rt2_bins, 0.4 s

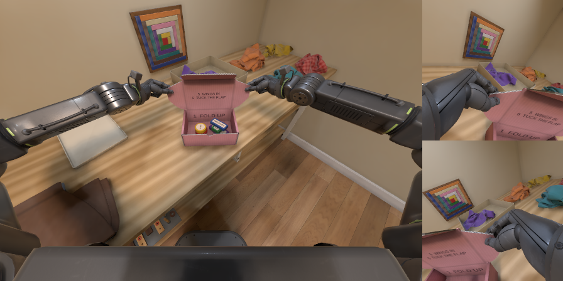R 620 -141 974, 20 85 -48, 97 -23 -1, 0, tips 13 33 104, 22 41 105, 5 43 105, -8 34 48, -18 34 43. L 603 155 976, 35 -81 -47, -91 -41 1, 0, tips 12 -33 104, 20 -42 105, 5 -44 104, -8 -34 48, -18 -35 43. Base. Head 0 52. Camera 127 0 1280, 61 0 -79, 0 -100 0

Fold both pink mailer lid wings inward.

0 119 130 128 128 127 70 255 128 128 128 128 128 128 128 128 128 127 129 127 128 129 128 122 124 129 129 127 175 255 128 128 128 128 128 128 128 128 128 128 127 127 128 128 128 128 128 128 128 128
